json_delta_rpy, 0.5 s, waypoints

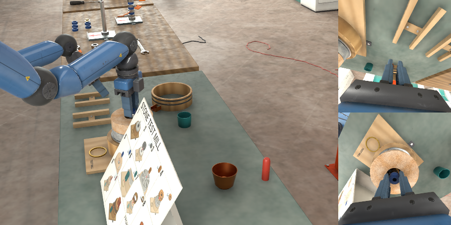R 635 -112 152, 1 0 -100, 92 38 0, 27. L 679 116 127, 46 -16 -88, 32 95 0, 14. Base. Camera -81 -1133 805, 57 67 -47, 75 -67 -4

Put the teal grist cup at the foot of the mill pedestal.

{"right": {"position": {"x": -0.1, "y": 0.1, "z": 0.0}, "rotation": {"roll": 0.1, "pitch": -0.1, "yaw": -0.1}, "grip": 0.44}, "left": {"position": {"x": 0.3, "y": 0.2, "z": -0.2}}, "base": {"forward": -0.1, "left": 0.1, "turn_left": 0.0}}
